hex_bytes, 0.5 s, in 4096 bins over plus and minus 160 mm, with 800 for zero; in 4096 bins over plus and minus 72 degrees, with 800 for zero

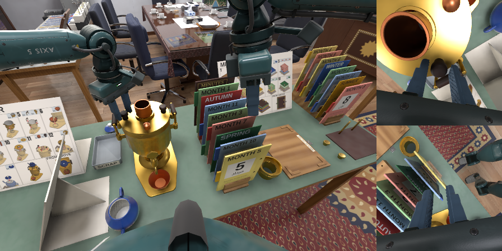R 138 229 291, 23 96 -13, -18 -9 -98, 22. L -203 346 408, 0 100 1, -51 1 -86, 32. Base. Head 0 45. Camera 610, 0 70 71, 100 0 0

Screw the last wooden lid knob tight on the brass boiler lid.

800800800800800800CD37FD8058008047F86AFFFE800800800800800
